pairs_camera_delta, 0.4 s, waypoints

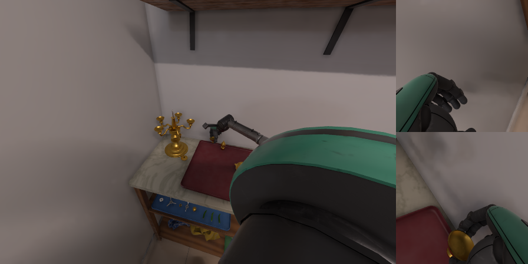R 103 49 855, -1 82 58, -20 -57 80, 30, tips 16 25 123, 23 71 125, 6 68 124, -10 42 57, -22 41 52. L -355 543 290, -2 85 53, 68 40 -61, 39, tips 15 -20 124, 21 -74 125, 4 -74 126, -12 -75 122, -28 -76 109. Base. Head -46 34. Camera 604, 1 -82 -57

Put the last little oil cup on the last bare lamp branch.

R: position x=-39 y=-32 z=-59 rotation rx=-0.2 ry=+0.0 rz=+0.0 grip=-17 thumb thumb_x=+0 thumb_y=+6 thumb_z=-1 index index_x=+0 index_y=-8 index_z=-1 middle middle_x=+0 middle_y=-3 middle_z=-1 ring ring_x=+0 ring_y=+1 ring_z=-1 little little_x=+1 little_y=-1 little_z=+1 | L: position x=-1 y=+0 z=+0 thumb thumb_x=+0 thumb_y=+0 thumb_z=+0 index index_x=+0 index_y=+0 index_z=+0 middle middle_x=+0 middle_y=-1 middle_z=-1 ring ring_x=+0 ring_y=+0 ring_z=+0 little little_x=+0 little_y=+0 little_z=+0 | base forward=+0 left=-1 turn_left=+0.0 | head pan=+0.7 tilt=-0.1
